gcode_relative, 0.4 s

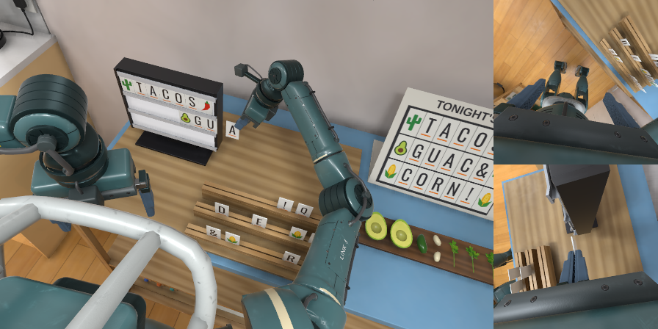R 607 -294 199, 23 39 -89, 86 -52 -1, 1. L 289 -7 380, 0 0 -100, 0 -100 0, 110. Base. Camera 15 -125 832, 57 -19 -80, -24 -97 7

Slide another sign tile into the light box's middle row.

T1 G91 G1 X9.5 Y15.9 Z-3.1 A0.2 B-0.4 C-0.4 S0.2
